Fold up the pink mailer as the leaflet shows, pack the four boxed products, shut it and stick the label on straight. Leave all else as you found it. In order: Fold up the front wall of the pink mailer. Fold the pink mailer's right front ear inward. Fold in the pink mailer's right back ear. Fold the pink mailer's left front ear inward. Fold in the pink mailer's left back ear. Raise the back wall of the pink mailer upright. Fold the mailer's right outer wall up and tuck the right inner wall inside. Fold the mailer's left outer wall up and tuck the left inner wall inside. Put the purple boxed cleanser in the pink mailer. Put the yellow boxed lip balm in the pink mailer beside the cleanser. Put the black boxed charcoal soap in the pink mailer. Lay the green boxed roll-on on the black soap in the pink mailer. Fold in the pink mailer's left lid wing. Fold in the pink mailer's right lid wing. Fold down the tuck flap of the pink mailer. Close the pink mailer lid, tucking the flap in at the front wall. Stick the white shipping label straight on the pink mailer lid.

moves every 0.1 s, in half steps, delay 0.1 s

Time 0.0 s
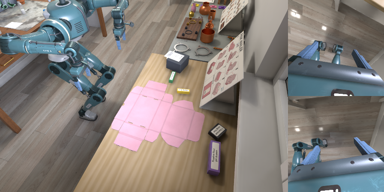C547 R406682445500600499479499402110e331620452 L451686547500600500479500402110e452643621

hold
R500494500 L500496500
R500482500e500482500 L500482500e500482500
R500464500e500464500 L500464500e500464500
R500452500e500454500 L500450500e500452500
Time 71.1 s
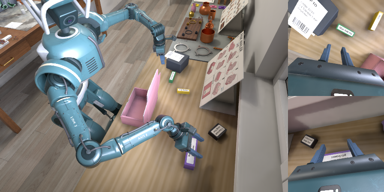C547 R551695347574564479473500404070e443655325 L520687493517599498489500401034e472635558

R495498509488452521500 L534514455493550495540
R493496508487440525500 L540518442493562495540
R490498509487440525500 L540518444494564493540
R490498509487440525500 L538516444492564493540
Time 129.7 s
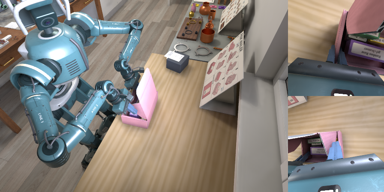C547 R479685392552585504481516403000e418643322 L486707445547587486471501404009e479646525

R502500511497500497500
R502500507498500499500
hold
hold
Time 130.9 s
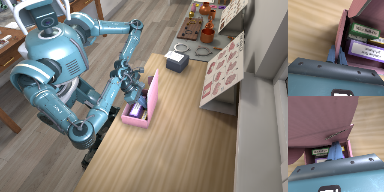C547 R494684400553583485472500404000e438643339 L486707445547587486471501404009e479647525

R524502494e502492501
hold
hold
hold
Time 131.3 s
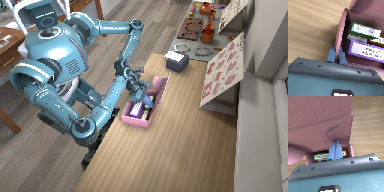C547 R499684400553583484472500404000e439642340 L486707445547587486471501404009e478646525

R462498505501500504500
R422490514501498509500
R413468522498488516500
R429444525492476521500
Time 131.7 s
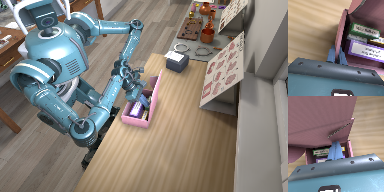C547 R494684401552584485472499404000e439642339 L486707445547587486471501404009e479646525

R449426524489464524500e516446510
R465422521487456525500e514422507
R483424517485450524500e510416508 Le498508499
R494430515485448524500e510434514
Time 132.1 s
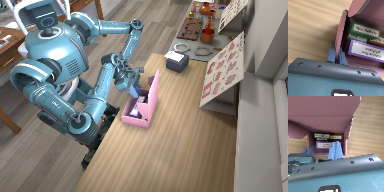C547 R480669406541591489496490401000e441632340 L486707445547587486471501404009e479647525

R502440511487446523500e504442512
R507446509487446523500e502444511
R514450507488446521500e505452517
R519454507489444519500e504454518
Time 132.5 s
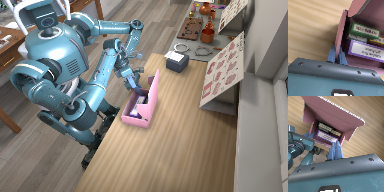C547 R480656409528596493536483408000e442618343 L486707445547587486471501404009e479647525

R524466504492444516500e502460518
R531474503493444514500e508478520
R538482501493442514500e513494522
R540486500493442512500e516500525
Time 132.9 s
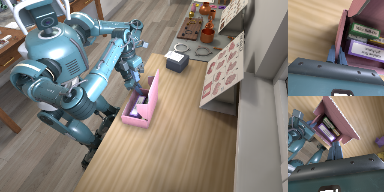C547 R483648410519598495567483428000e443611347 L486707445547587486471501404009e479647525

R542490501494442511500e518502528
R540492502494446511500e512490526
R525496501495464507500e506486517
R511500500e502492507
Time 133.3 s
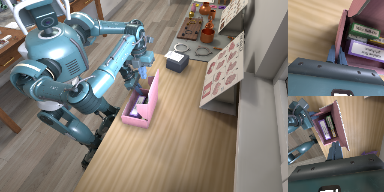C547 R492645410511599497592488462000e446610352 L486707445547587486471501404009e479647525

Re498498499
hold
hold
R531514490
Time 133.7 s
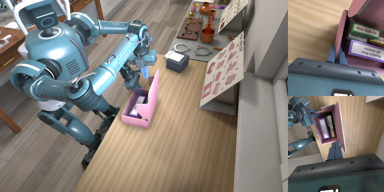C547 R494645410510599496596490472000e446609353 L486707445547587486471501404009e479647525

R555528484502502501500
R543536488
R514532497
R500528500
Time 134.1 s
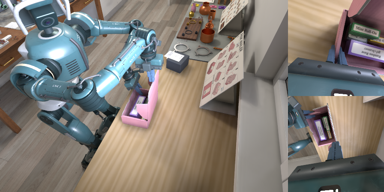C547 R501649408509600497595490471000e448612355 L486707445547587486471501404009e479647525

R496532501
R489536502499500497500
R479540505498500495500
R475544506496500492500
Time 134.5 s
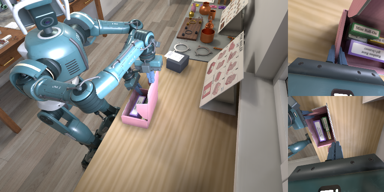C547 R500650409513599497595487471001e447613353 L486707445547587486471501404009e478647525

R475548506496500492500
R475544506495500490500
R472532507497500486500
R475530506
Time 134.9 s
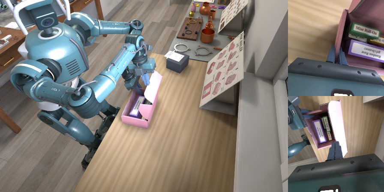C547 R494656410520598494594479472000e446614350 L486707445547587486471501404009e479647525

R480534503501500503500e496506492
R482538502503500514500e501510498
R487540502505500521500e506522502
R494540500506500524500e508530503
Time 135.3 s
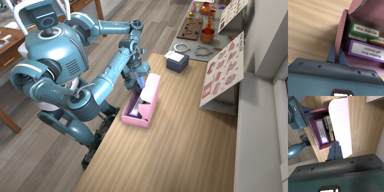C547 R489662412521598494594478472000e445616348 L486707445547587486471501404009e479647525

R501538498507500522500e507526505
R503526497503500514500
hold
hold
